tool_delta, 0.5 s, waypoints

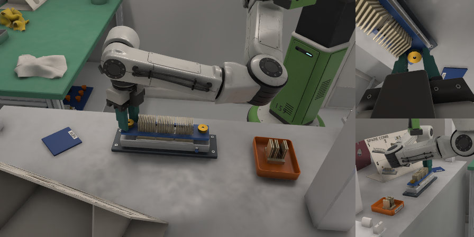R -114 526 600, 0 100 0, -55 0 -84, 33. Base. Camera 608, 3 65 76, 100 -4 0

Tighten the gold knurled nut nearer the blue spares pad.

R500499500500500500469
